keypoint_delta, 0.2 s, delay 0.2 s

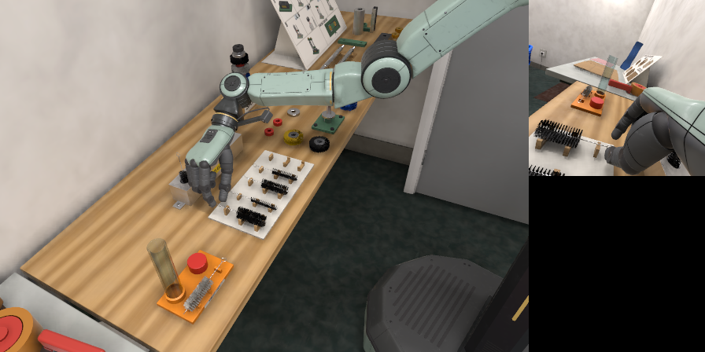R -153 638 648, 3 91 -41, -62 -31 -72, 5, tips 19 39 149, 21 74 150, 8 53 89, -13 49 80. Base. Camera 684, -4 67 75, 100 7 0

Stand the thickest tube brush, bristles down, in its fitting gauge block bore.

R501512497502502504496500498t500499500i500500500m500500500r500500500 B500500500
